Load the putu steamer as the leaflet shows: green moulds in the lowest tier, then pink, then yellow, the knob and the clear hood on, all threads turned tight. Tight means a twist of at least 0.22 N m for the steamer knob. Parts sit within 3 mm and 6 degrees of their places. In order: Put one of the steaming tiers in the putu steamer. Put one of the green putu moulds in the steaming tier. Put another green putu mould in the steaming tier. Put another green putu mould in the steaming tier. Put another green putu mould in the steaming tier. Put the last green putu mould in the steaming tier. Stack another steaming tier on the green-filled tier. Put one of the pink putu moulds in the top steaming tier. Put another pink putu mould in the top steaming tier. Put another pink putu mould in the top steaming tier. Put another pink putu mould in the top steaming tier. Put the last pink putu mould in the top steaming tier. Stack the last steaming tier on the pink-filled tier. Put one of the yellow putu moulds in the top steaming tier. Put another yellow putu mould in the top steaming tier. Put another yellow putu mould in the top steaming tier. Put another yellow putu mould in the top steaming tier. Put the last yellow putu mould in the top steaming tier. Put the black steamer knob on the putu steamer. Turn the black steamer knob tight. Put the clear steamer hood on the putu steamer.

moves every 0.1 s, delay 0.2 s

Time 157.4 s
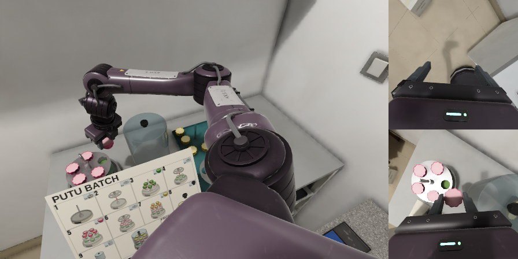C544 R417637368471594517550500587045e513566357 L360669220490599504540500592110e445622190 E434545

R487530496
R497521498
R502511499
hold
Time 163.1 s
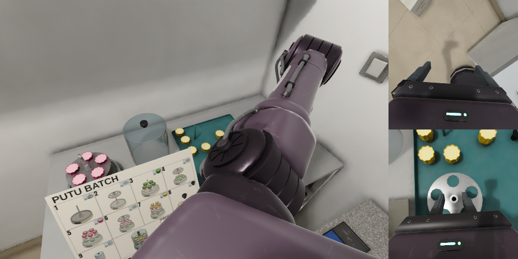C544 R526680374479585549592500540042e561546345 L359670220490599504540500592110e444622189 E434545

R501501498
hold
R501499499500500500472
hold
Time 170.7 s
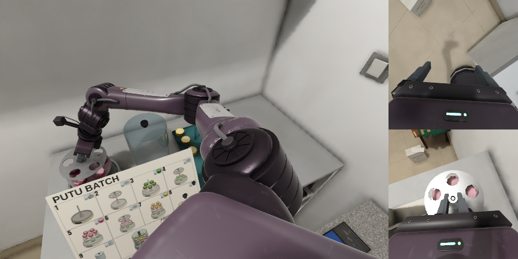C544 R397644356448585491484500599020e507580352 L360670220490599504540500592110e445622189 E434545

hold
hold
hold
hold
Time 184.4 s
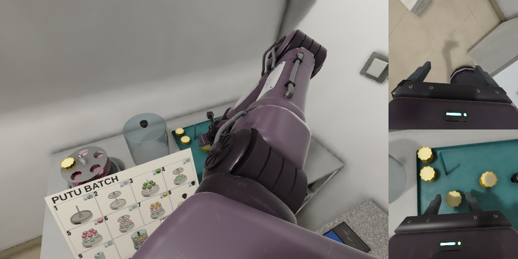C544 R515674403478585549591500541060e555546348 L359670219490599504540500592110e444622189 E434545

hold
hold
R500499499
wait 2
R500506499500501500500
R500514499500502500500
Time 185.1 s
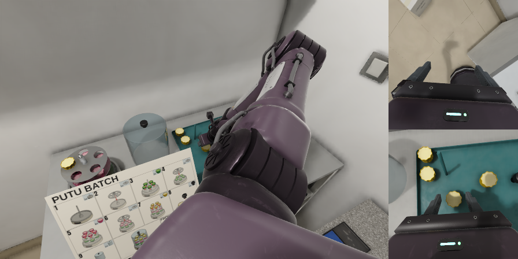C544 R515674404479585549591500541060e555546349 L359670220490599504540500592110e444622189 E434545

R500517499
R500514499500502500500
R501507499
R501501498
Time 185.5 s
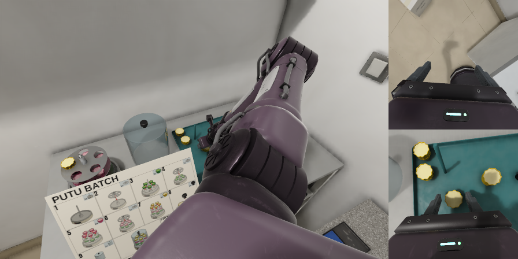C544 R514679404479585549592500539060e553550350 L359670220490599504540500592110e444622189 E434545

hold
R501499498500500500480
R501499499
hold
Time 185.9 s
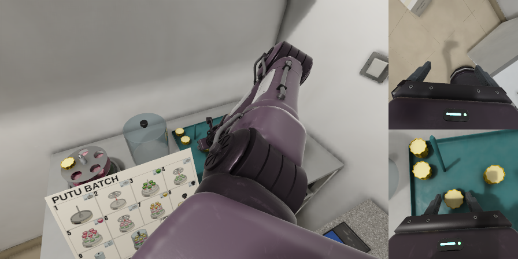C544 R514681404480585549593500538060e552552351 L359670220490599504540500592110e444622189 E434545

hold
hold
hold
R500497499
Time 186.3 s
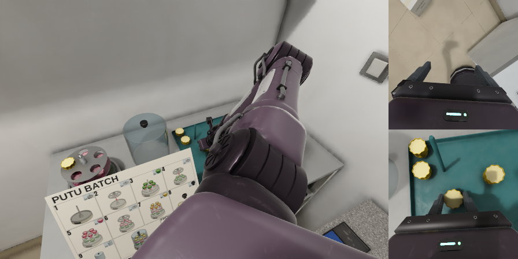C544 R515682404480585549593500538046e552552351 L359670220490599504540500592110e444622189 E434545

R500489499500500501494
R499479499
R493466498
R486456497e518477487
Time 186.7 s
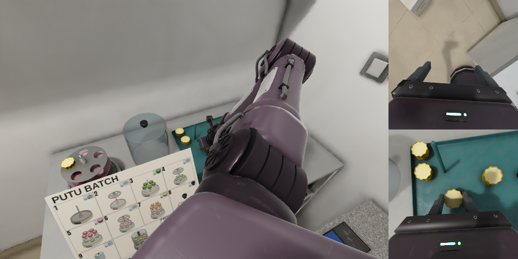C544 R514678404480585549593500538046e553550350 L359670220490599504540500592110e444622189 E434545

R479453496e516480487
R475454496e513483488
R473456496
R470457496
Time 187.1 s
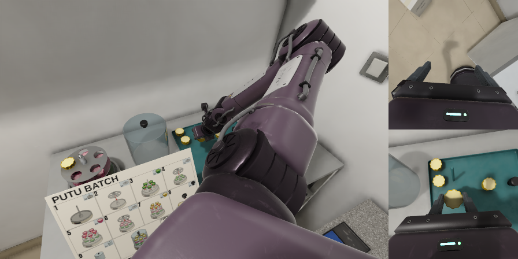C544 R507660403480585549593500538046e559540345 L359670220490599504540500592110e444622189 E434545

R469458495
R467460493
R463463491
R459468490
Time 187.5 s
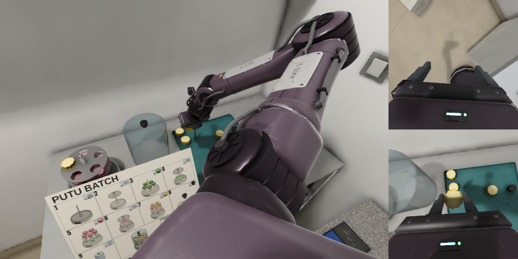C544 R493641401480585549593500538046e563536341 L359670220490599504540500592110e444622189 E434545

R456473489500499500500
R454478487
R453482485
R452485485501499499500
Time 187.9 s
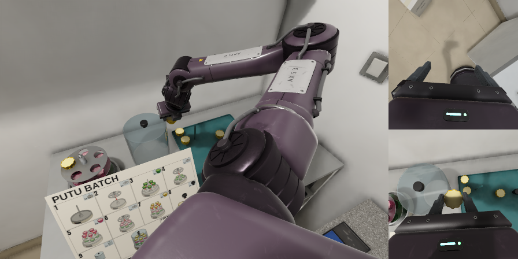C544 R474627397479585549592501539046e559541346 L359670220490599504540500592110e444622190 E434545

R451488485
R453490484
R458492485
R464494487e458517506
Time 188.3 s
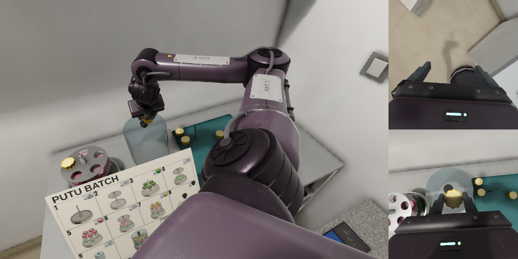C544 R453622390479585549592500540046e544556354 L359670220490599504540500592110e444622189 E434545

R465495487500500501500e460501504
R460495486500501501500e454490503
R456496485e449487500
R452498484501501500500e446489496
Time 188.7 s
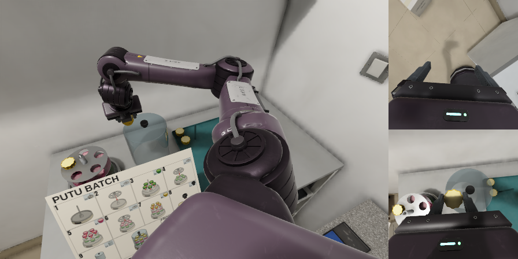C544 R435620385479585549592500539046e525563357 L359670220490599504540500592110e444622189 E434545

R451501482500502500500e445490492
R452505482500502500500e446490488
R454509482500502501500e448488483
R458517483501503501500e449493478 Le498499499
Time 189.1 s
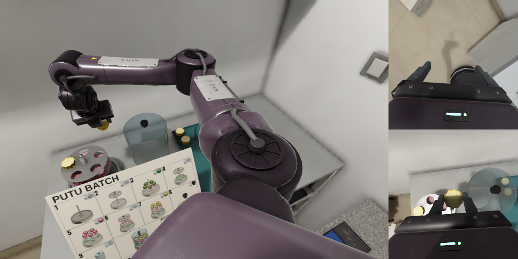C544 R414620378481585549593500537046e503558356 L360670220490599504540500592110e445622190 E434545

R462524485501504501500
R470534486
R481540489500501500500
R491534494
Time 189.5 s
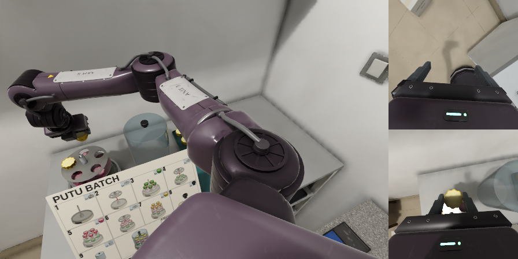C544 R395630372483585551595500532046e481555347 L360670220490599504540500592110e445622190 E434545

R499524498
R502511499
R502502499
hold
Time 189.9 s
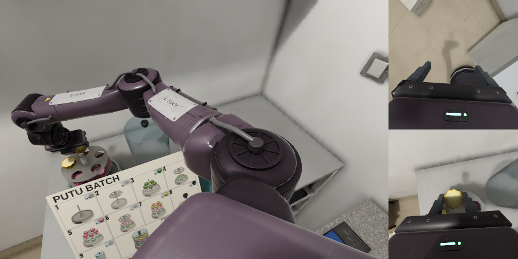C544 R391643370484585551595499532046e474562341 L360670220490599504540500592110e446622190 E434545

R502500499
hold
hold
R502499499
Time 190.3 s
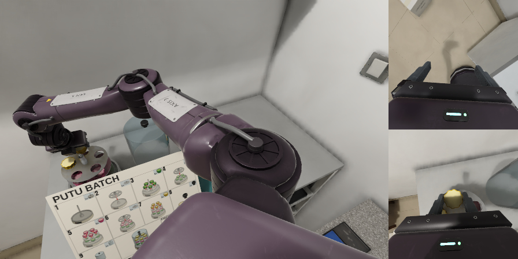C544 R391643370483585551595500532046e474563341 L360670220490599504540500592110e445622190 E434545

R503499498
hold
hold
R501499499
hold
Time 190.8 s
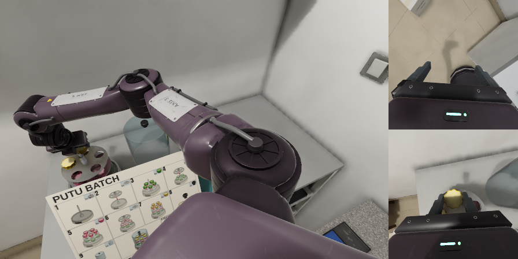C544 R392643370483585551595500532046e475563342 L360670220490599504540500592110e445622190 E434545

R501502499
R501506500
R501509500500500501500
R501510499
R502507499500501500511
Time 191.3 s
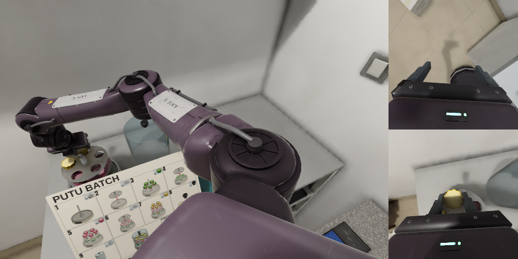C544 R391645370483585551595500532046e474563341 L360670220490599504540500592110e445622190 E434545

hold
hold
hold
hold
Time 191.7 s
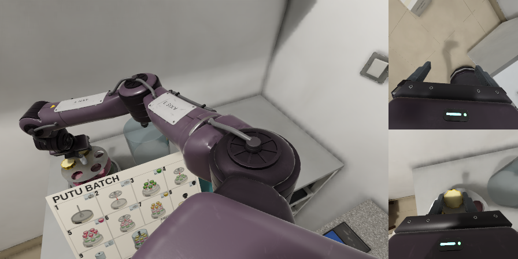C544 R392648370484585551595500531046e474565341 L360670220490599504540500592110e445622190 E434545

hold
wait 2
R502489499500500500504
R503477501
R509466508500499500500
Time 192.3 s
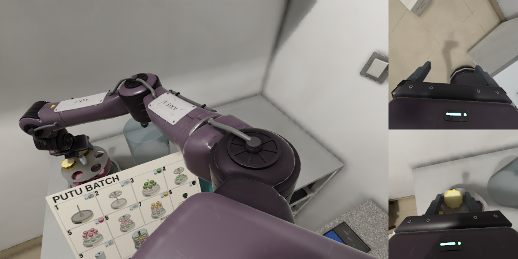C544 R391648370484585551595500531057e474565341 L360670220490599504540500592110e445622190 E434545

R516460516499498500500
R524462524499497499500
R530468530499497499500
R534476533498498499500
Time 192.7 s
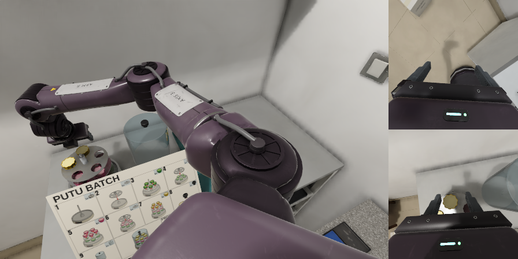C544 R395635374483585550595500532061e480559346 L360670220490599504540500592110e446622190 E434545

R537483534498498499500e532490515
R538489535498498499500
R540493535498499499500
R541497534498499499500
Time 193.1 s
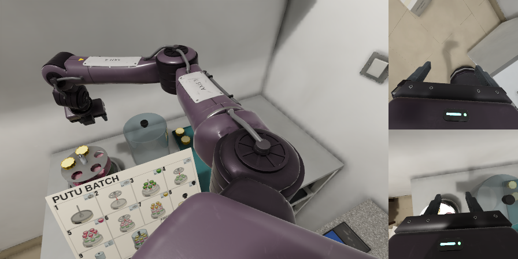C544 R409623388482586547593500536061e495553353 L360670220490599504540500592110e445622190 E434545

R542501533497499499500
R543504532
R543506531498500499500
R542508529497500499500
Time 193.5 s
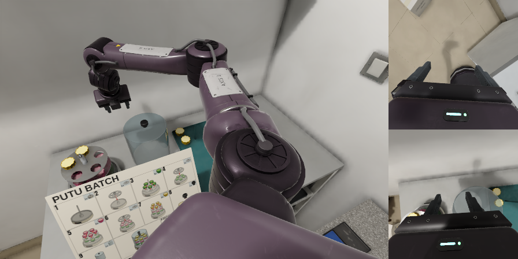C544 R425622402482588544593500538061e511553357 L360670220490599504540500592110e445622190 E434545

R543511528497500499500
R543514527498500499500
R544518525498500499500
R543523521498500499500
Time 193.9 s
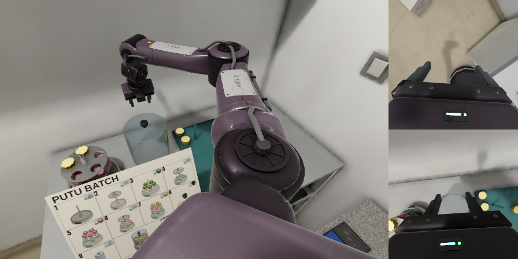C544 R446627418484590539592500538061e523554358 L359670220490599504540500592110e445622189 E434545

R541527517498499499500
R539533511498499499500
R535538505498500499500
R530542500498499499500
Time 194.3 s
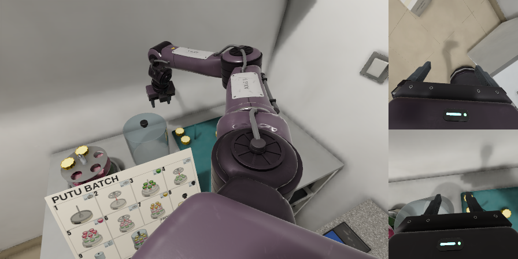C544 R464638429485592536592500539061e531556357 L359670219490599504540500592110e444622189 E434545

R525545497
R519547495499499500500e491510501
R513546494499498500500e485512501
R506535496
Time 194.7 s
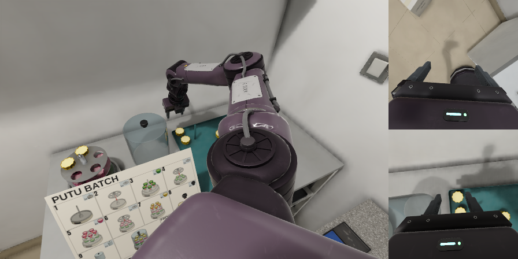C544 R478657430486593533592500540061e533560356 L359670219490599504540500592110e444622189 E434545

R503523497
R501510498500500500500
hold
hold
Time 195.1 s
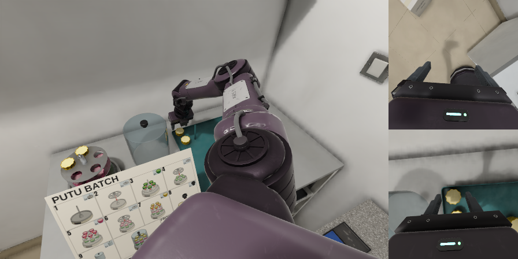C544 R482674429486594532591500542061e528565356 L359670219490599504540500592110e444622189 E434545

hold
hold
hold
R500498498
hold
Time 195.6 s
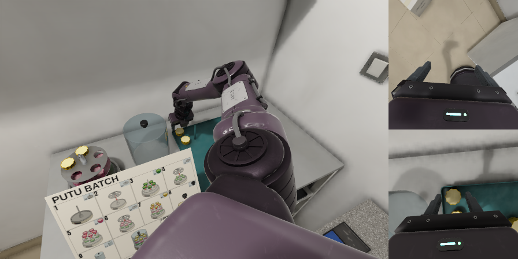C544 R482674429486594531591500542061e528565356 L359670219490599504540500592110e444622189 E434545

hold
hold
R500506499
R500513498500499500500
R500516498
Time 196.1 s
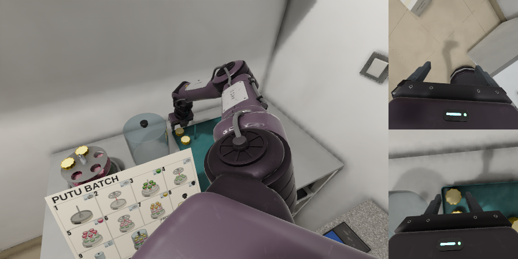C544 R481674429486594531591500542061e528565356 L359670219490599504540500592110e444622189 E434545

R501514499500499500500
R500507498
hold
hold
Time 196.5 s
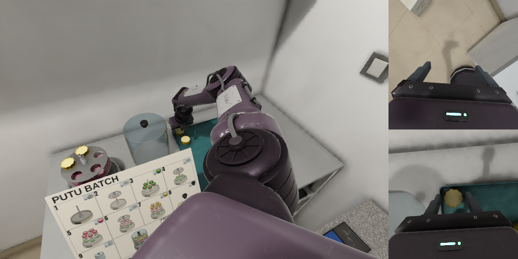C544 R481681429485594531590500543061e524569356 L359670219490599504540500592110e444622189 E434545

R501498498501500500480
hold
hold
R500499499
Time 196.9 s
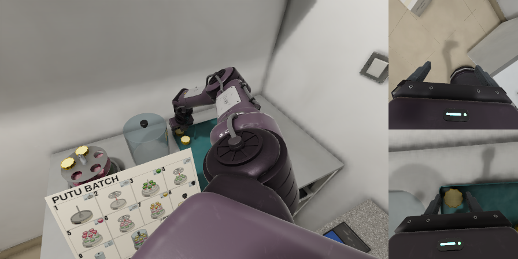C544 R481682429485594531590500543061e524569356 L359670219490599504540500592110e444622189 E434545

hold
hold
R500497499500500500494
R500489499
R501479498
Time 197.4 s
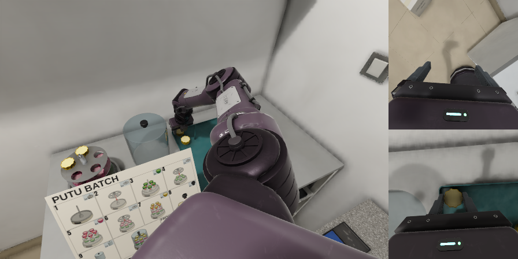C544 R481682429485594531590500543045e524570356 L359670220490599504540500592110e444622189 E434545

R501465497500499500500
R500453496500498500500
R498448495499497500500
R495448493499496500500
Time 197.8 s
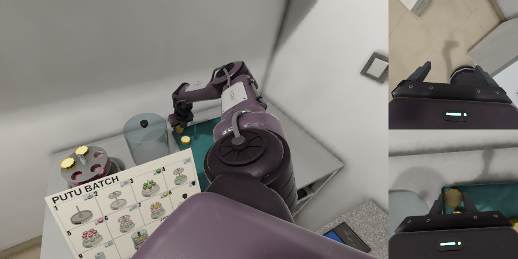C544 R481673429485594532590499544045e529564356 L359670219490599504540500592110e445622189 E434545

R492449491500494500500
R489449488500492500500
R485452484500491500500
R481455479500491500500
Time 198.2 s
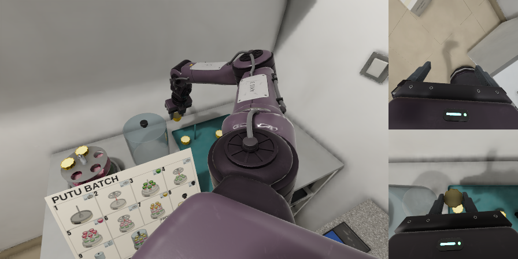C544 R479650426483594530587500550045e539557355 L359670219490599504540500592110e444622189 E434545

R476460475500490500500
R471466470499489500500
R467474467499488500500
R464480464500487500500
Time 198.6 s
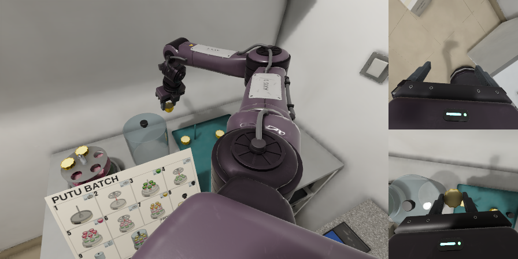C544 R472633419479594528580500560045e544555354 L359670219490599504540500592110e444622189 E434545

R464486462500487500500
R465489462500488500500
R464492461500488500500e479496505 Le499499500
R465494460500488500500
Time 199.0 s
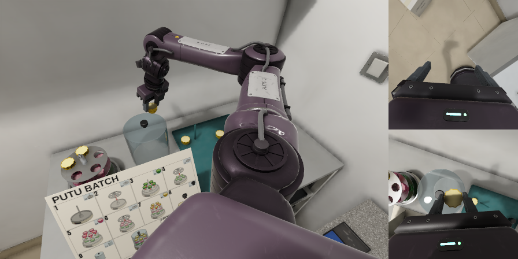C544 R455622403474594523565500576045e540554355 L359670220490599504540500592110e444622189 E434545

R465495460500488500500
R466499459499489500500
R466501459500490500500
R466503459500491500500
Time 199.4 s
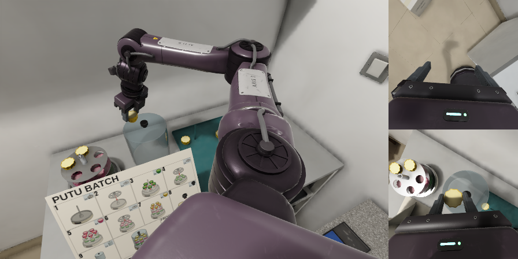C544 R441619388471594519552499585045e531553357 L359670220490599504540500592110e445622189 E434545

R467507459500492500500
R468512460500492500500e467500498
R470519462500494501500e468502498
R473525466500496501500
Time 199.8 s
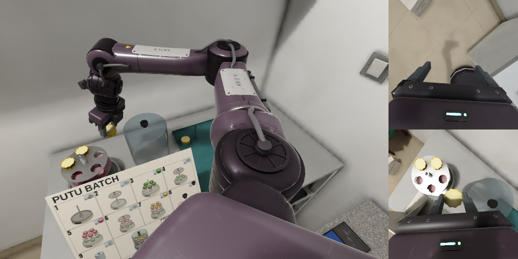C544 R424621368469594513537499593045e519553358 L359670220490599504540500592110e445622189 E434545

R480533472500497500500
R486536479
R493531487
R498521495500500501500
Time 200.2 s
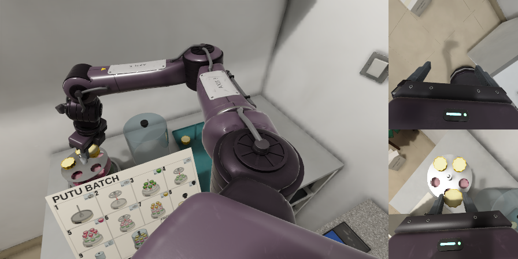C544 R412633353468594511530499595045e506556357 L360670220490599504540500592110e445622190 E434545

R501509498
R502502499
hold
hold
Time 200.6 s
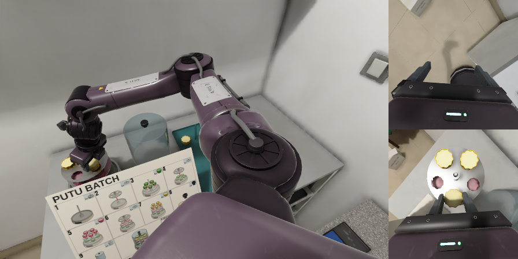C544 R409643350467594511530500595045e503560356 L360670220490599504540500592110e445622190 E434545

R501504499
R502509499
R502510499
R501509499500500500511
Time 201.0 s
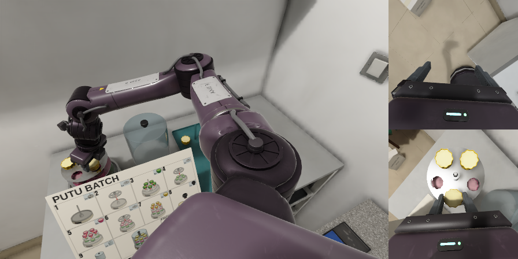C544 R409644350467594510530500595045e503560356 L360670220490599504540500592110e445622190 E434545

hold
R501500499
hold
hold
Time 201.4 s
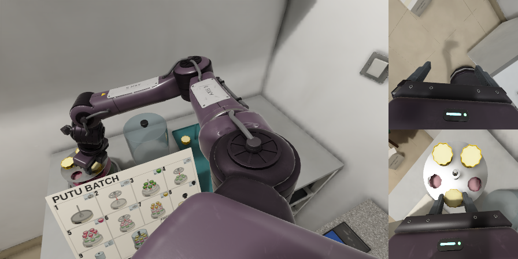C544 R409648350467594510530500595045e503561355 L360670220490599504540500592110e445622190 E434545

hold
hold
hold
R501489499500500500504
R502478500
